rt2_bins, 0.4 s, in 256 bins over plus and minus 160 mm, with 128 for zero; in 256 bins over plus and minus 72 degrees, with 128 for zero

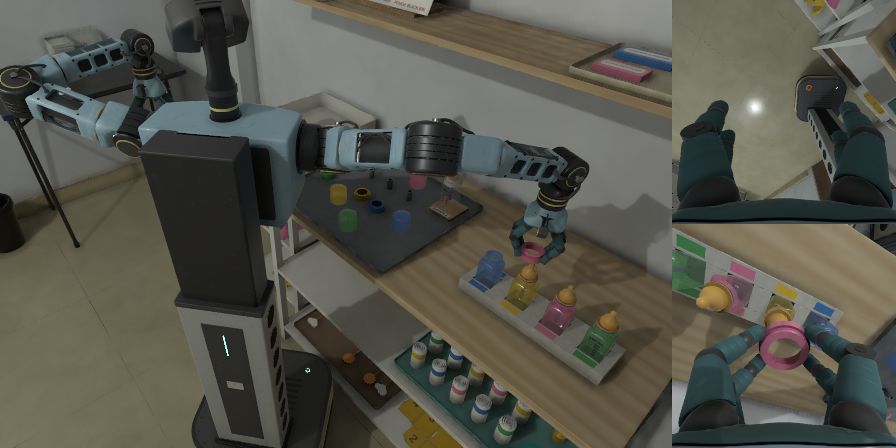R 38 -700 193, 1 1 -100, 28 96 1, 39, tips 19 -27 130, 19 28 131, -19 28 131, -19 -28 131. L 328 341 289, 0 0 -100, 0 -100 0, 112, tips 19 66 131, 19 -66 131, -19 -66 131, -19 66 131. Base. Camera -808 -388 893, 77 13 -62, 17 -99 0

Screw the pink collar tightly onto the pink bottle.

0 88 82 131 127 128 115 200 128 128 128 128 128 128 128 128 128 128 128 128 128 128 128 128 128 128 0 128 128 128 128 128 128 128 128 128 128 128 128 128 128 128
